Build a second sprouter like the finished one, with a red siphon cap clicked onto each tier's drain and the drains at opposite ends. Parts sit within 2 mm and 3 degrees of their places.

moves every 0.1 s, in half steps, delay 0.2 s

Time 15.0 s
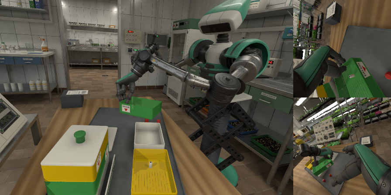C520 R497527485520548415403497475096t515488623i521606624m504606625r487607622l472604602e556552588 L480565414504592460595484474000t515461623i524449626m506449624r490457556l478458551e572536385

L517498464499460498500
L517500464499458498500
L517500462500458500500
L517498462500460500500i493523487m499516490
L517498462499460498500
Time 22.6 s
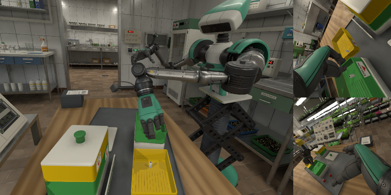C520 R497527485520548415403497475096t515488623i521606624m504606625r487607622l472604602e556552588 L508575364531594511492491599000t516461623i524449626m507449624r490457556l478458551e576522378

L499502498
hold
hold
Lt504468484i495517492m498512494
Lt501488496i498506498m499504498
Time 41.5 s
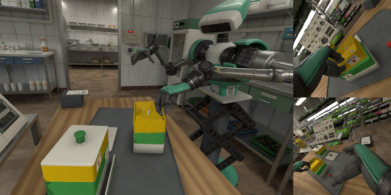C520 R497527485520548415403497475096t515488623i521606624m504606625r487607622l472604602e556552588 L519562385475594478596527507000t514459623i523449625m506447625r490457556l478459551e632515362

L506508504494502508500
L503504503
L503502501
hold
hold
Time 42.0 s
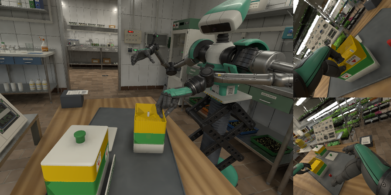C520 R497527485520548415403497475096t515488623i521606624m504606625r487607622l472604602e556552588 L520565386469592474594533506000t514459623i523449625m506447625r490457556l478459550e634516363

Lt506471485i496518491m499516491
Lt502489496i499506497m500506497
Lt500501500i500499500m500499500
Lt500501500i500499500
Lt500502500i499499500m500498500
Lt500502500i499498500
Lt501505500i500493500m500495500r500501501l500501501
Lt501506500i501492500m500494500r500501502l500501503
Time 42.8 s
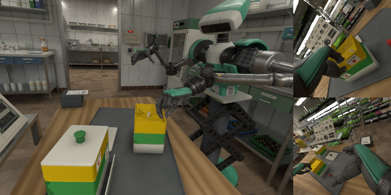C520 R497527485520548415403497475096t515488623i521606624m504606625r487607622l472604602e556552588 L520565386469592474594533506002t514462624i523446625m506444625r490457556l478459550e634516363

Lt501504501m500496500r500502506l501502506
Lm500498500r500501504
L500498500
L500490500r500502503l500500502
L500476500r500502503l500500502
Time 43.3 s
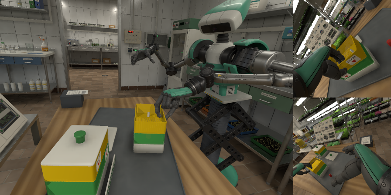C520 R497527485520548415403497475096t515488623i521606624m504606625r487607622l472604602e556552588 L520565386469592474594533506015t515468624i524438625m506439625r490459561l479461556e634516363

L501452502r500501503
L499432503t500503500i500498500m500497500r500500502l500500502
L496428508499500498500t500507500i500494500m500493500
L489436517501502497500i500494500r500499501
L474460541502506493500r500499501
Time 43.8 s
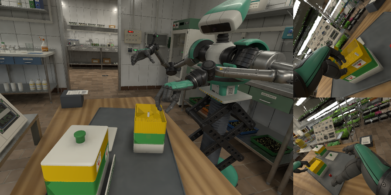C520 R497527485520548415403496475096t515488623i521606624m504606625r487607622l472604602e556552588 L520554386469592474594533506017t515469625i524437625m506437625r490461565l478461559e634515363

L460488562501510491500
L454508581498512488500
L455520590497512484500e389456504
L461530596492512482500e382452513
L468538596488510483500e379458529
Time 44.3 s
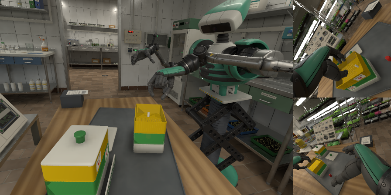C520 R497527485520548415403497475096t515488623i521606624m504606625r487607622l472604602e556552588 L512549400475594476597526499028t515475624i524432625m506431625r490460566l478461559e614507362

L478556588481508483500
L486566575480506486500
L494578551484502491500
L499582528490500495500e445518525
L502578512e467522516
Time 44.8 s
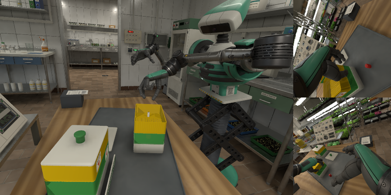C520 R497527485520548415403497475096t515488623i521606624m504606625r487607622l472604602e556552588 L505564423488592463599509490028t515475624i524432625m506431625r490460566l478461559e586502371

L501568504e483522506
L502552499e491520503
L502534499
L500514500
hold
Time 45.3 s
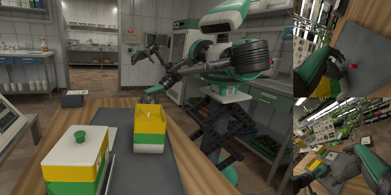C520 R497527485520548415403497475096t515488623i521606624m504606625r487607622l472604602e556552588 L506580424489592461599508490028t515475624i524432625m506431625r490460566l478461559e581507374

hold
hold
hold
L500504500
L500514500
L500526500
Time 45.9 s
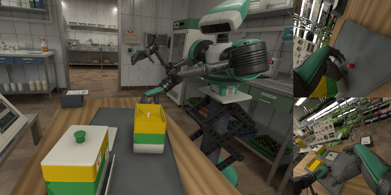C520 R497527485520548415403496475096t515488623i521606624m504606625r487607622l472604602e556552588 L506581424488592462599508490028t515475624i524432625m506431625r490460566l478461559e580507374

L500534500t500496500i500503500m500502500
L500530500t500493500i500505500m500505500
L500520500i500505500
L500510500t500495500i500505500m500505500
Lt500495500i500505500m500505500
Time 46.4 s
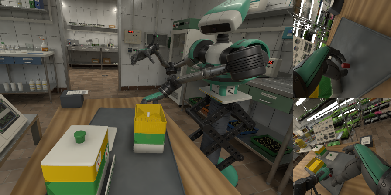C520 R497527485520548415403497475096t515488623i521606624m504606625r487607622l472604602e556552588 L505588424489592461599508490018t515469625i524436625m506435625r490460566l478461559e579511374

Lt500495500i500505500m500505500
Lt501500500m500505500
Lt501495498i499503499m500501499
Lt501488496i499505498m500504498r500500498l501500498
Lt502481493i499507497m500505496r500500497
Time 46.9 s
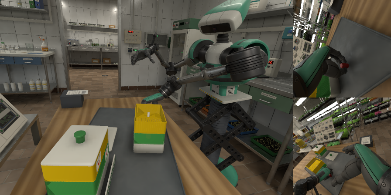C520 R497527485520548415403496475096t515488623i521606624m504606625r487607622l472604602e556552588 L505588424488592461599508490012t515467625i524440626m506440625r490460566l478461559e579511375

Li499508497m500507497l501499497
Li498509497r500500497
L500498500r500500497l500500498
L500486500t502485495m499508497l500500498
L500470500r500500497l500500498
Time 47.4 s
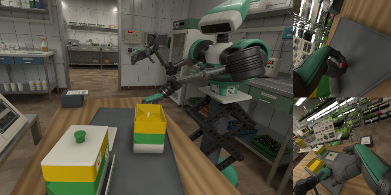C520 R497527485520548415403497475096t515488623i521606624m504606625r487607622l472604602e556552588 L505588424488592461599508490009t515464624i524440625m506440625r491460561l479460556e579511375

L501446497e513472494
L500426494500498500500m500507497r500499497l500499498e518462492
L500412481502494499500e531460485
L500406462504490499500
L500406445504486499500r499499499l500499498
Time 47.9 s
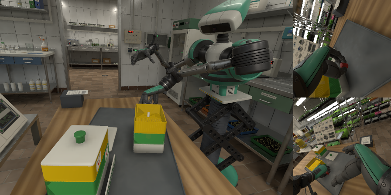C520 R497527485520548415403496475096t515488623i521606624m504606625r487607622l472604602e556551588 L505574422489592462599508491009t515464624i524440625m506441625r491459558l479459553e583504372

L501408436504484501500
L501416430504482501500
L501432430506482500500r500499499
L500470432504482499500
L499508437504484499500e526508489
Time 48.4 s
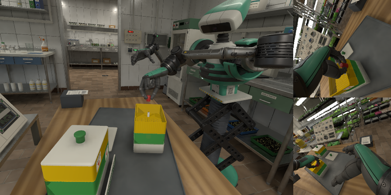C520 R497527485520548415403496475096t515488623i521606624m504606625r487607622l472604602e557552588 L506552406494594465599509506009t515464624i524440625m506440625r490458557l478458551e596500367

L500530451502488499500e516510492
L500528468503492501500e511508494
L502518487
hold
hold
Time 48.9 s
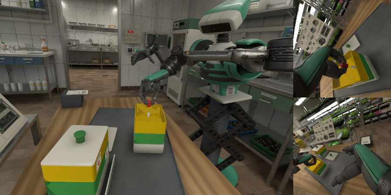C520 R497527485520548415403497475096t515488623i521606624m504606625r487607622l472604602e556552588 L506556395497595467599508515009t515464624i524440625m506440625r490458556l478458551e600502365

hold
L500504500
L502508499503498501500
L503516501
L503522501503500501500
L503526501
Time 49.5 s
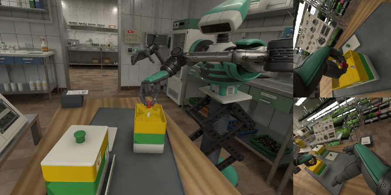C520 R497527485520548415403497475096t515488623i521606624m504606625r487607622l472604602e556552588 L506557396497595468598509516009t515464624i524440625m506440625r490458556l478458551e601503365

L502524499
L502520499
L500512500
hold
hold
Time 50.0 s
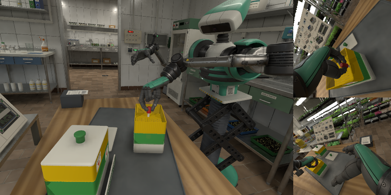C520 R497527485520548415403497475096t515488623i521606624m504606625r487607622l472604602e556552588 L506563396497595469598509516009t515464624i524440625m506440625r490458556l478458551e601505365

hold
L500504500
L500508500t502488497i499507498m500505498r500499500
L500514500t501496499i500503499m500502499r500499500
L501514502t500501500i500499500m500499500r500501500
Li500498500r500501500
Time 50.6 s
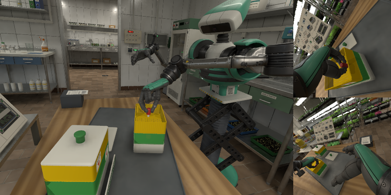C520 R497527485520548415403497475096t515488623i521606624m504606625r487607622l472604602e556552588 L506565396497595469598509516010t515465624i524440626m506440625r490457556l478458551e600505365

L502496499504500501500t500501500i499498500m500498500
L501480497513500502500t500502500i500497500m500498500
L501468496523502505500m500498500
L500470494532504506500
L500480494534504505500t501497500i500504500m500502500r500502510l501503509
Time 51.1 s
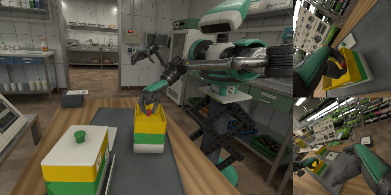C520 R497527485520548415403497475096t515488623i521606624m504606625r487607622l472604602e556552588 L506564396496597475598508516015t514468624i524437626m506438625r490458556l478458551e604506364

L498490494527502505500t501495500i500506500m500504500
L497498497520500504500i500506500m500504500
Lt500495500i500506500m500505500
L500502500t500496500i500506500m500505500
L502504499t500496500i500506500m500505500
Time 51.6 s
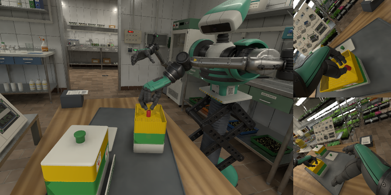C520 R497527485520548415403497475096t515488623i521606624m504606625r487607622l472604602e556552588 L506560395491600498598509516006t515463624i524443626m506441625r490460566l479461560e610508362

L502510499t500496500i500505499m500505500
L500514500t500496500m500505500
L500516500t500496499i499504499m500502499
L500522500t501489496i498506498m500504498r500500498l500499498
L499528498i498507498r500500497l500500497
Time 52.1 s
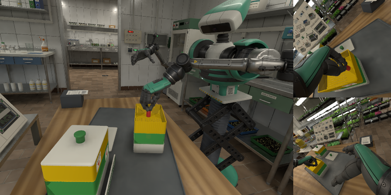C520 R498527485520548415403496475096t515488623i521606624m504606625r487607622l472604602e556552588 L506562395491600498598509516000t515459625i524449625m506448625r490460566l479461560e610508362

L499530496t501494498i499504499m500502500
L499532496501500497500r500500497l500500498
Lm500501500r500499498l500499498
hold
hold
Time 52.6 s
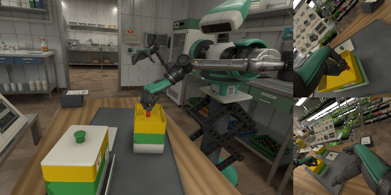C520 R498526485520548415403496475096t515488623i521606624m504606625r487607622l472604602e556552588 L506562396490599498598510516000t514458624i524451625m506449624r490460562l479461556e610508362

L499534496
hold
L499538496
L499540496
L498542494
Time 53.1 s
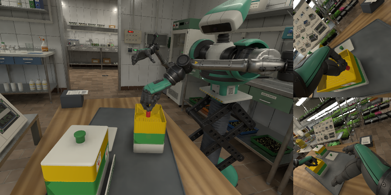C520 R498526485520548415403496475096t515488623i521606624m504606625r487607622l472604602e556552588 L506562396490599498598510516000t514457624i524451625m506449624r490459562l479460555e610509362

L498544494
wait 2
L498536494
L498528494e494498502
L499518496e496496501
L499508496e498494501
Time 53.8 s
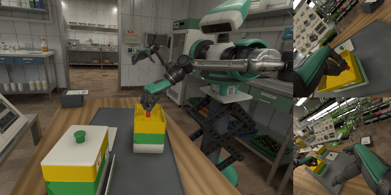C520 R498527485520548415403496475096t515488623i521606624m504606625r487607622l472604602e556552588 L506562396490599498598510516000t514457624i524451625m506449624r490459562l479460555e610508362

L497496497
L492480496499500498500
L477460493496496499500t501498499i499499500m500499500r500500501l500500501
L456448490489492499500t501500500i500498500r500500502l500500502
L427462485482488498500t500508500i500491500m500492500
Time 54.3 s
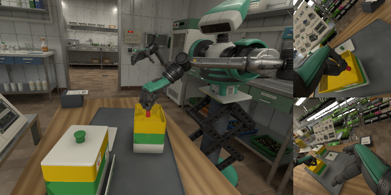C520 R497527485520548415403496475096t515488623i521606624m504606625r487607622l472604602e556552588 L502557394492600496598509518000t515458624i524450626m506448625r490459562l478460556e609506363

L402482479475484496500t500514501i500491499m500487501r500500502l500500502e394464537
L390500475473482495500t500519501i500483501m500483501r500500502l500500502e384470551
L387510473473480496500t500517500i500482500m500484500e386482561
L394530475473482496500m500490500r500500502e389498570
L400546475473484496500l501501501e392512580
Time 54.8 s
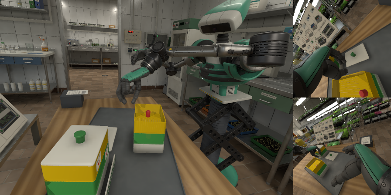C520 R497527485520548415403497475096t515488623i521606624m504606625r487607622l472604602e556552588 L477554388498597475595509530033t515478625i524430626m507428625r490459565l478460559e583499373

L412562479478486499500
L431580484483488500500
R500500500 L456584488487492500500
L478578493
L495560498
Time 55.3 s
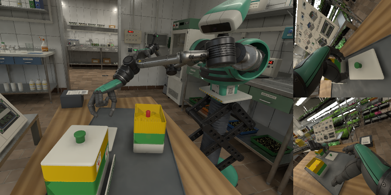C520 R497527485520548415403497475096t515488623i521606624m504606625r487607622l472604602e556552588 L459572383504592461592512538040t515481624i524426625m507426625r490459566l479461560e562507392

L502538499
L502518499
hold
L500500500
hold
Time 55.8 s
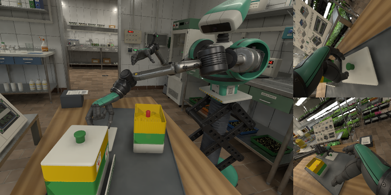C520 R497527485520548415403496475096t515488623i521606624m504606625r487607622l472604602e556552588 L459579383504592460592513538040t515481624i524426625m507426625r490459566l479461560e560512394

hold
L502506499
L501516497
L501528496
L501536497t500497500i500502500m500503500e493512509
L502532499t500495500i500505500m500505500
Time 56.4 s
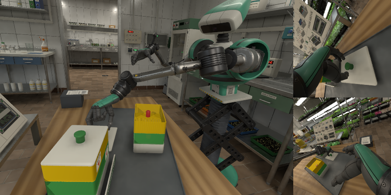C520 R497527485520548415403496475096t515488623i521606624m504606625r487607622l472604602e556552588 L459583382504592461591513538040t515481624i524426625m507426625r490459566l479461560e560514394

L500520500m500505500
Lt500496500i500505500m500505500
Lt500497500i500505500m500505500
L502502499t500497500i500505500m500505500
Lt500496500i500505500m500505500
